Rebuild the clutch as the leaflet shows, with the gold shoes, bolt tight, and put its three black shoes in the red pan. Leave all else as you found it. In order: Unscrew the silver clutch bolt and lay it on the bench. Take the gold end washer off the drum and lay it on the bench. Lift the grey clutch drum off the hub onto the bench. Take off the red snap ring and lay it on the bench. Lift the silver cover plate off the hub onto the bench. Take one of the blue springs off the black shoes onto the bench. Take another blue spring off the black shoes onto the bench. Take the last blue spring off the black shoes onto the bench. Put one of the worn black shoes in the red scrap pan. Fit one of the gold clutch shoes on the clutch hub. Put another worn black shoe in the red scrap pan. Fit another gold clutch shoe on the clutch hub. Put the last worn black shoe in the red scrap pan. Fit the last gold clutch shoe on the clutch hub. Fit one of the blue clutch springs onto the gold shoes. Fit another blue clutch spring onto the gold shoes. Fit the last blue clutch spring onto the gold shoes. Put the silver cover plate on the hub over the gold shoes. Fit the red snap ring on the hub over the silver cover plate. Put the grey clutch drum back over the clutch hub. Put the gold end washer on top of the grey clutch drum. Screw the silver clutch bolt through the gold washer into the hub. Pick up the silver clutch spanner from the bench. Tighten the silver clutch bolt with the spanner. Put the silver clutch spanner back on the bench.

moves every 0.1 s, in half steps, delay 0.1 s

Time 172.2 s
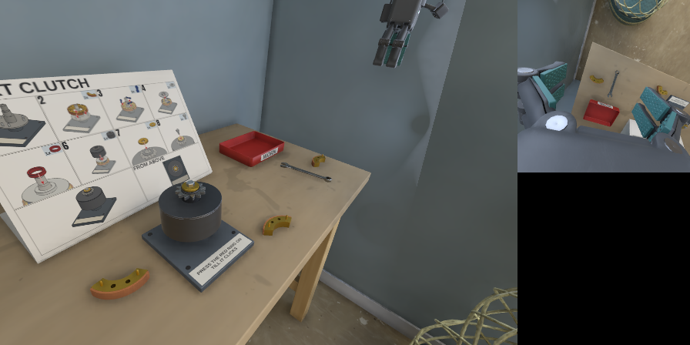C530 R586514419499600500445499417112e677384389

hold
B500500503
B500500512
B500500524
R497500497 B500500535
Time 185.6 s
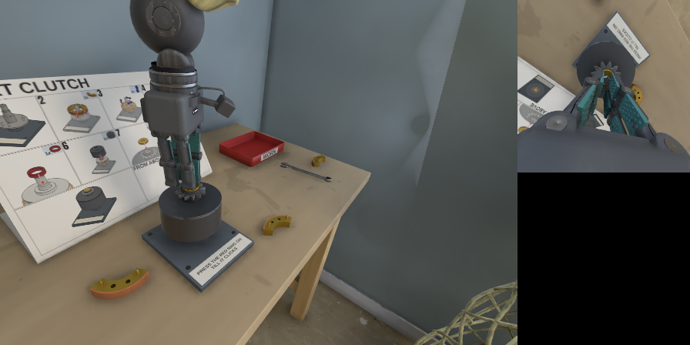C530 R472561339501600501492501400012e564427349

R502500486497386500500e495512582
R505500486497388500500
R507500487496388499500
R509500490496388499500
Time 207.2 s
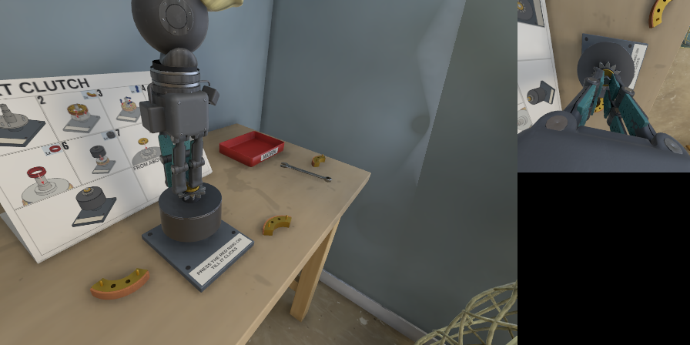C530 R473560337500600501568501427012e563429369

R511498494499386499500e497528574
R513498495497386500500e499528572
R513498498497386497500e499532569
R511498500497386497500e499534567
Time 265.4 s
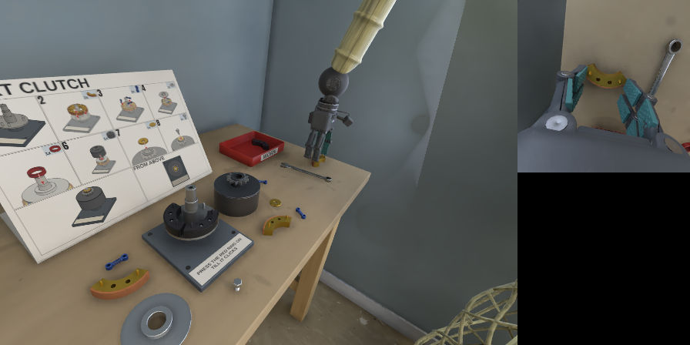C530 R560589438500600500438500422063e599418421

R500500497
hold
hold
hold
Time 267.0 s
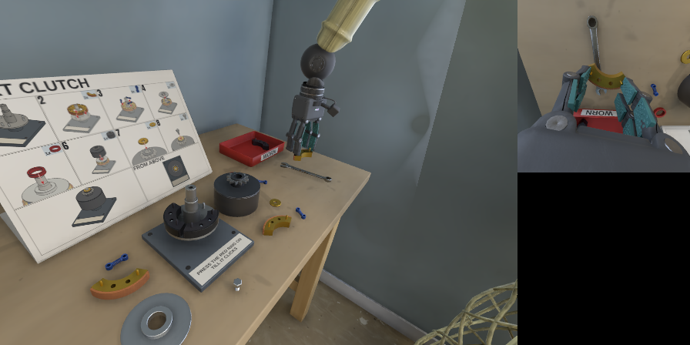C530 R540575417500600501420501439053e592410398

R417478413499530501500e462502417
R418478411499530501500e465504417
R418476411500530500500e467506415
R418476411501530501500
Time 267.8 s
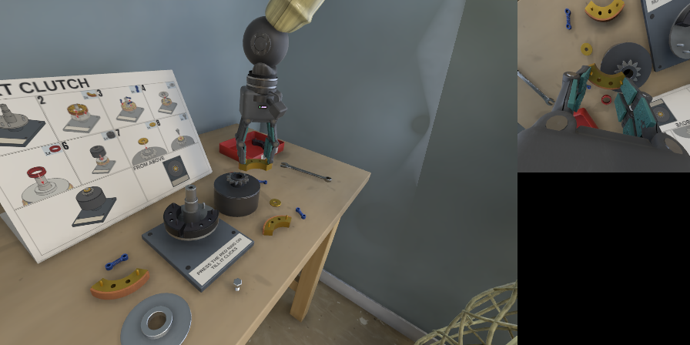C530 R502566377501600500401501484053e576414359

R418492411500530500500
R421492417501530501500
R429496424500528503500
R444506440499522501500
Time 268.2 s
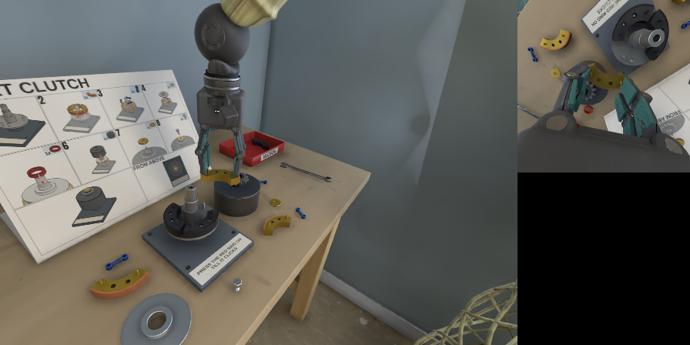C530 R484565358501600501400501506053e569422340

R459518456499514501500
R478528477
R493530493
R500516500
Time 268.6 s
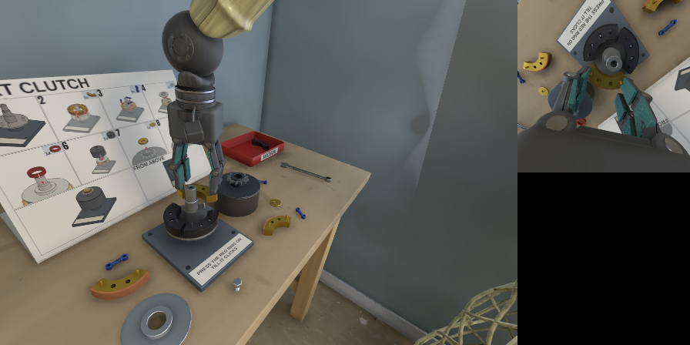C530 R476569350500600500401500515053e564430332

R501504501
hold
hold
hold
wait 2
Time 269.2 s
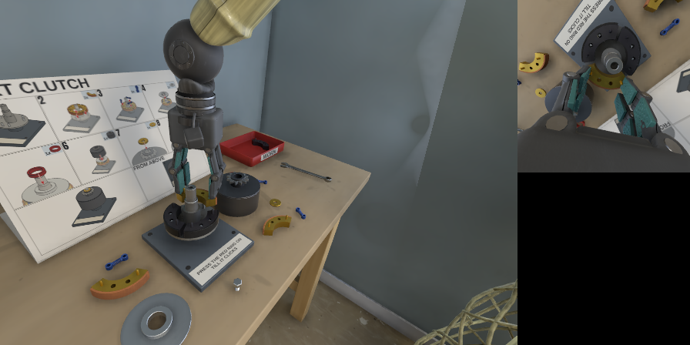C530 R476571350500600500401500515053e563431332

R501496501
hold
R501498501
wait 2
R501500499
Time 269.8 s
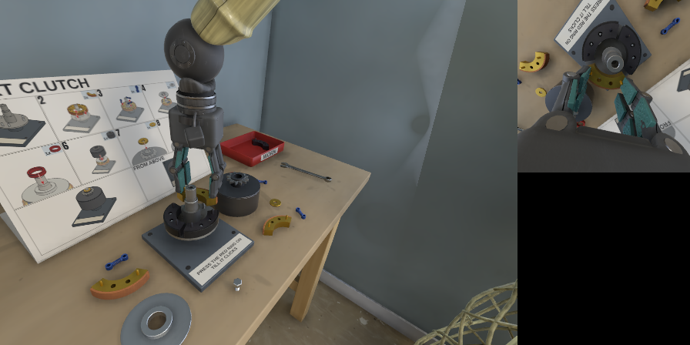C530 R477571350500600500401500515053e563431332

R501504501
R501508501500498500500
R500510500
R500508500
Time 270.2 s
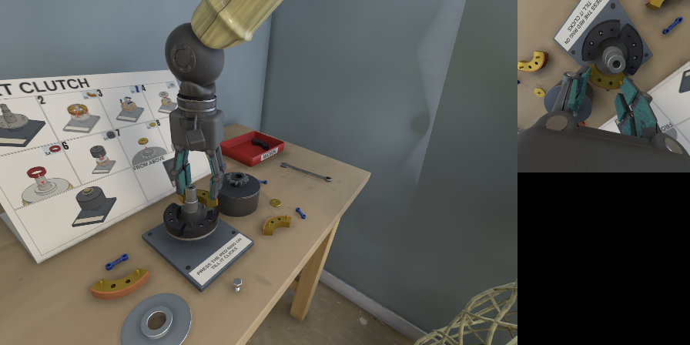C530 R477572350500600500401500514053e563431333

R500508500
R500508500
R500508500
R500510500
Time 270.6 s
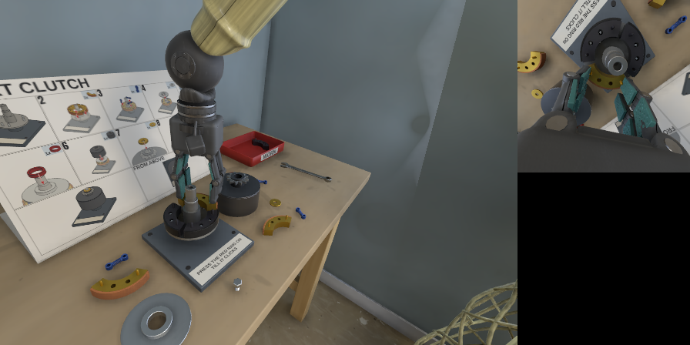C530 R477574351500600500401500514053e562433333

R501510499
R501510499
R501508499
R500506500
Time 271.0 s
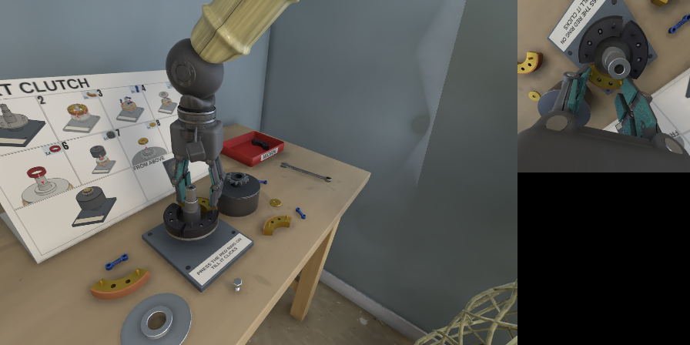C530 R477577350500600500401500514053e561434333

R500498500
hold
hold
hold
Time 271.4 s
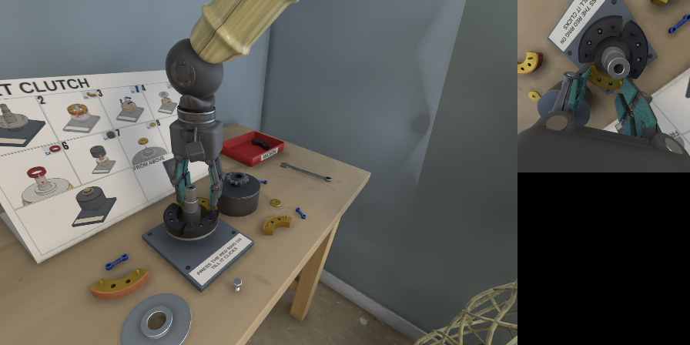C530 R477577351500600500401500514053e561434333

hold
hold
R501498499500500500510
hold
hold
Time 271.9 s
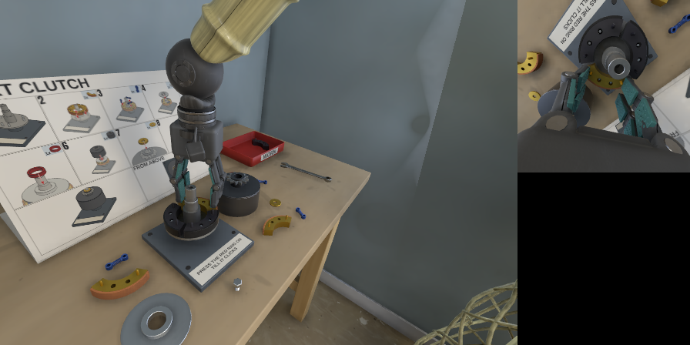C530 R477577350500600500401500514063e561434333

R500500500
R500494500
R500478500
R498464496500496500500
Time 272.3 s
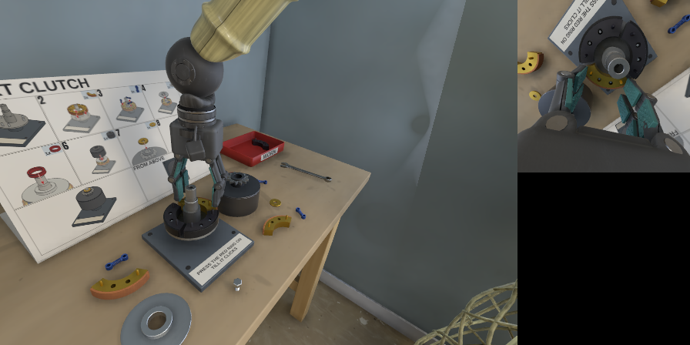C530 R477576350500600500401500514063e561434333

R492464488500490500500
R488474484500472500500
R488488484500444500500
R489496485500424500500
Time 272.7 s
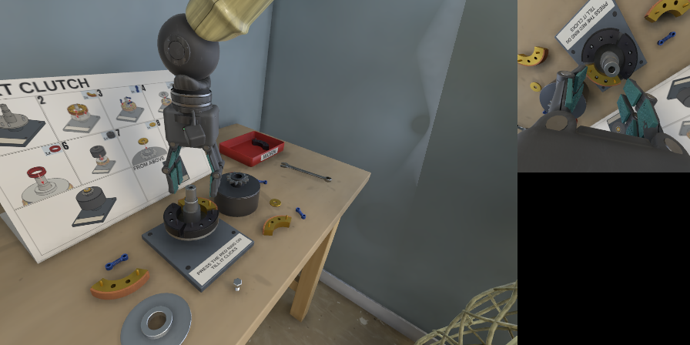C530 R475569348500600500400500498063e563431333

R489498485500418500500
R488498484500418500500
R485498481499418499500
R484500479499416499500
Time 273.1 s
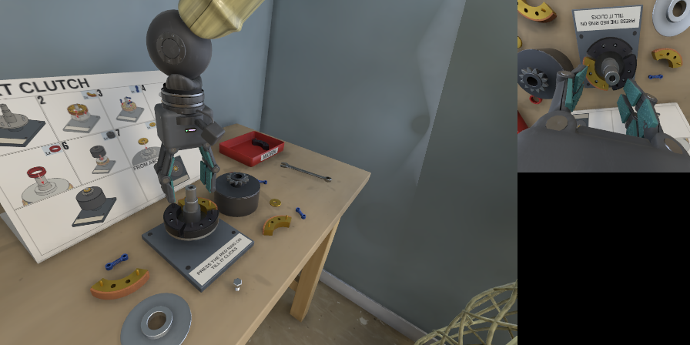C530 R472569344500600500419500441063e562430342

R484502479500418500500
R485502478500418500500
R486500477500418500500
R485500478500418500500
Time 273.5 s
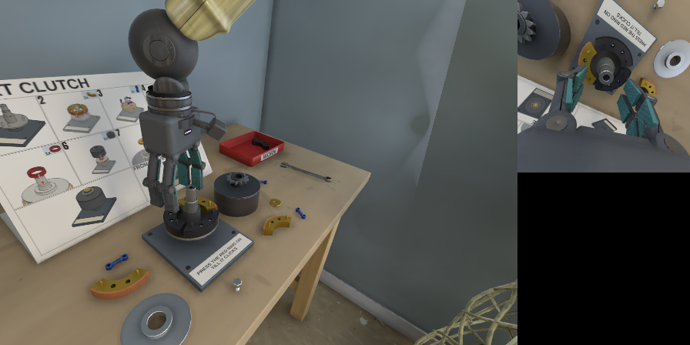C530 R469569340500600500470500405063e560433351

R485502478500418500500
R486502479499426499500e488522543
R488500484499442499500
R493500490500462500500
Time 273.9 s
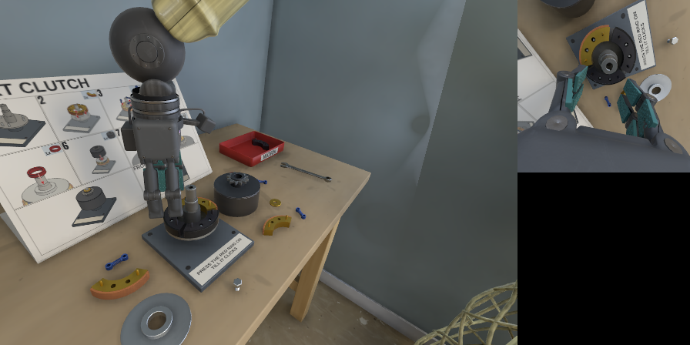C530 R465570336500600500526500403063e557437359

hold
hold
R501498499499500501500
hold
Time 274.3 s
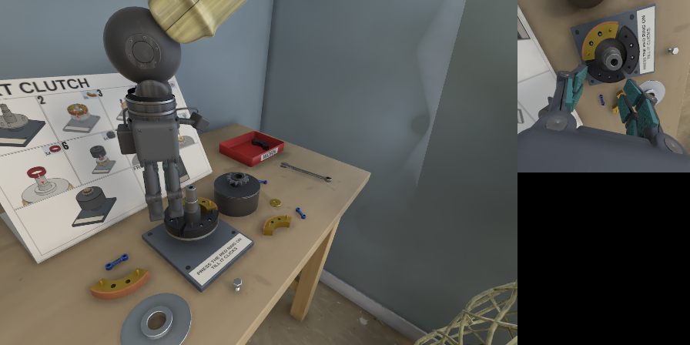C530 R465570335500600501537500407063e556439361

hold
R500510500500498500500
R499522499
R499528499500498500500
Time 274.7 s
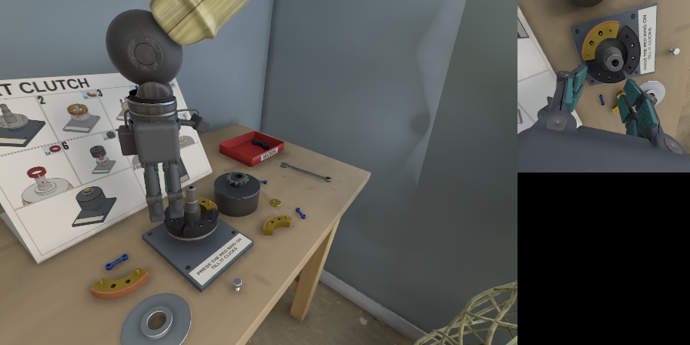C530 R465571335500600500538500408063e556439362

R499528499
R501522499
R501514499500500500481
R501506499
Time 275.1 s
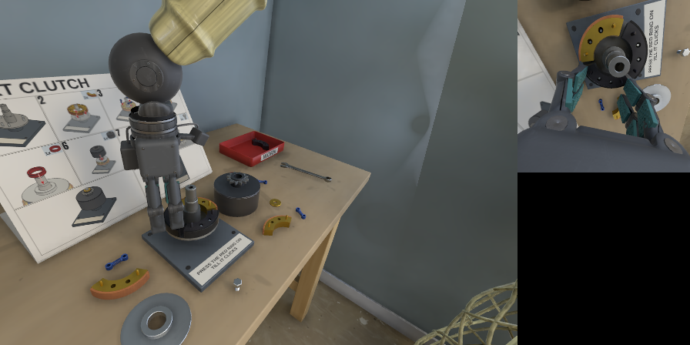C530 R464577335500600500539500408063e554442361

R500502500
hold
R500498500
R500482500
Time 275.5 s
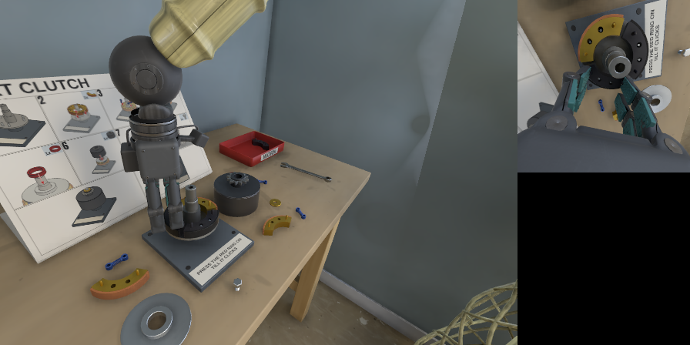C530 R464577335500600500539500408053e554443361

R500464500
R503446500
R503436500
R503430508500506500500
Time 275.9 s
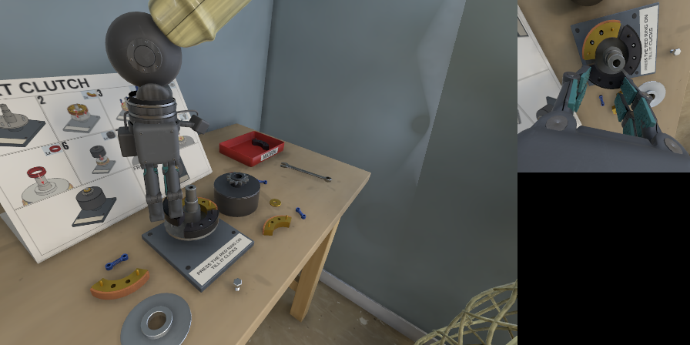C530 R464569335500600500539500408053e556439362

R506432520501514499500
R516444542501528499500
R524460566500540500500
R532484584500548500500e528468534
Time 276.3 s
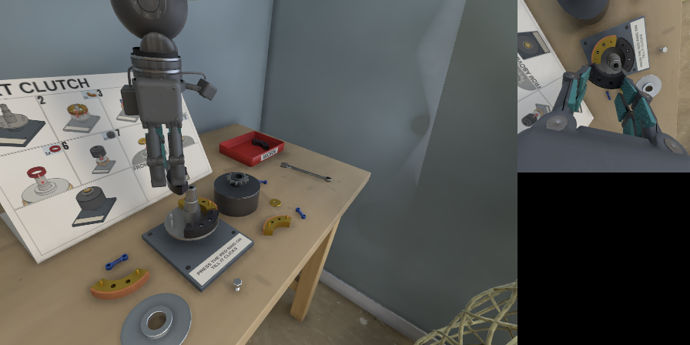C530 R466557340500600500528500404053e562430364

R534500593500550500500
R531510591500556500500
R528514582500562500500
R533518588501568499500
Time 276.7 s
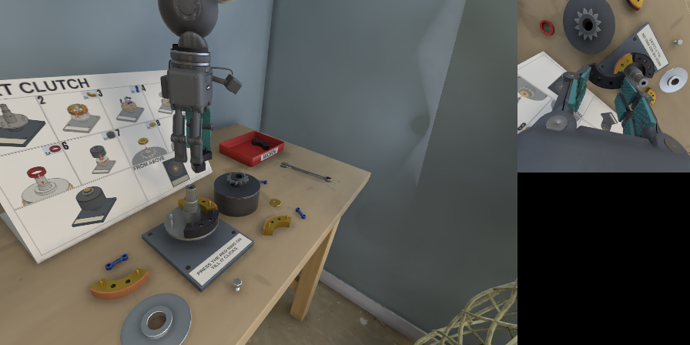C530 R473557361499600499484499401053e568424370

R537524602501572499500
R539526612501572499500
R539526614500572500500
R542526611501574501500
